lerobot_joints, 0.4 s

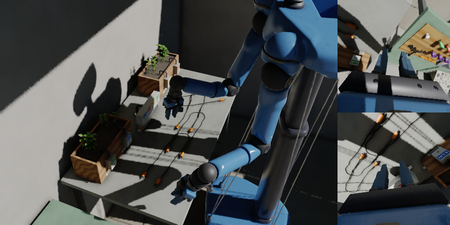R joints -29 15 101 -7 -111 79, 491 -22 226, 13 -6 -99, 80 59 7, 30. L joints 45 -7 111 23 -80 -42, 419 436 170, 55 1 -84, -4 100 -2, 30. Torso joints 816. Base. Camera 357 1228 1350, 9 -75 -66, -99 -12 1
{"right_j1.pos": -28.7, "right_j2.pos": 15.4, "right_j3.pos": 100.6, "right_j4.pos": -7.3, "right_j5.pos": -110.8, "right_j6.pos": 79.4, "right_grip.pos": 32, "left_j1.pos": 45.3, "left_j2.pos": -7.2, "left_j3.pos": 111.1, "left_j4.pos": 23.0, "left_j5.pos": -79.8, "left_j6.pos": -41.7, "left_grip.pos": 32, "t1.pos": 816.4, "forward.pos": 0.0, "left.pos": 0.0, "turn_left.pos": 0.0}

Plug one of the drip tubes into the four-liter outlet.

{"right_j1.pos": -28.6, "right_j2.pos": 9.7, "right_j3.pos": 105.4, "right_j4.pos": -10.3, "right_j5.pos": -106.8, "right_j6.pos": 61.6, "right_grip.pos": 32, "left_j1.pos": 53.2, "left_j2.pos": -8.8, "left_j3.pos": 107.6, "left_j4.pos": 38.4, "left_j5.pos": -77.1, "left_j6.pos": -61.7, "left_grip.pos": 32, "t1.pos": 816.4, "forward.pos": -0.1, "left.pos": -0.1, "turn_left.pos": 0.0}
